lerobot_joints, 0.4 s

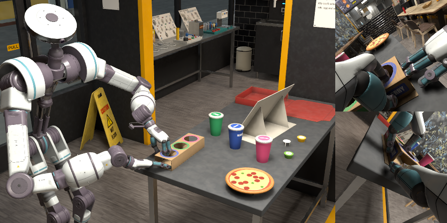R joints 44 28 -51 111 39 -53 -16, 580 84 783, 23 13 -97, 35 91 20, 35, tips 72 128 92, 37 177 120, 6 189 126. L joints 34 61 -41 132 14 -66 61, 558 242 854, 15 -1 -99, -99 3 -15, 0, tips 21 -42 151, 30 -61 151, 6 -60 152. Torso joints 495. Base. Camera 1665 -1343 1878, -52 77 -37, 83 55 -2
{"right_j1.pos": 44.3, "right_j2.pos": 27.7, "right_j3.pos": -51.2, "right_j4.pos": 111.0, "right_j5.pos": 38.9, "right_j6.pos": -52.8, "right_j7.pos": -15.7, "right_grip.pos": 29, "right_thumb_x.pos": 72.4, "right_thumb_y.pos": 127.8, "right_thumb_z.pos": 91.6, "right_index_x.pos": 37.3, "right_index_y.pos": 177.0, "right_index_z.pos": 119.7, "right_middle_x.pos": 6.1, "right_middle_y.pos": 189.4, "right_middle_z.pos": 125.7, "left_j1.pos": 33.9, "left_j2.pos": 60.6, "left_j3.pos": -40.6, "left_j4.pos": 132.2, "left_j5.pos": 13.8, "left_j6.pos": -66.4, "left_j7.pos": 61.4, "left_grip.pos": 0, "left_thumb_x.pos": 21.4, "left_thumb_y.pos": -42.1, "left_thumb_z.pos": 151.4, "left_index_x.pos": 29.6, "left_index_y.pos": -61.1, "left_index_z.pos": 151.4, "left_middle_x.pos": 6.4, "left_middle_y.pos": -59.6, "left_middle_z.pos": 151.5, "t1.pos": 495.2, "forward.pos": 0.0, "left.pos": 0.0, "turn_left.pos": 0.0}

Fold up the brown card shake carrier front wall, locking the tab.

{"right_j1.pos": 46.6, "right_j2.pos": 26.6, "right_j3.pos": -52.2, "right_j4.pos": 111.6, "right_j5.pos": 37.1, "right_j6.pos": -59.6, "right_j7.pos": -13.7, "right_grip.pos": 14, "right_thumb_x.pos": 73.3, "right_thumb_y.pos": 127.8, "right_thumb_z.pos": 91.6, "right_index_x.pos": 39.0, "right_index_y.pos": 158.2, "right_index_z.pos": 136.5, "right_middle_x.pos": 7.0, "right_middle_y.pos": 187.7, "right_middle_z.pos": 127.8, "left_j1.pos": 34.3, "left_j2.pos": 60.0, "left_j3.pos": -40.6, "left_j4.pos": 132.1, "left_j5.pos": 12.6, "left_j6.pos": -66.9, "left_j7.pos": 61.2, "left_grip.pos": 0, "left_thumb_x.pos": 21.4, "left_thumb_y.pos": -41.3, "left_thumb_z.pos": 151.3, "left_index_x.pos": 29.8, "left_index_y.pos": -63.1, "left_index_z.pos": 151.5, "left_middle_x.pos": 6.3, "left_middle_y.pos": -60.6, "left_middle_z.pos": 151.5, "t1.pos": 494.7, "forward.pos": 0.0, "left.pos": 0.2, "turn_left.pos": 0.0}
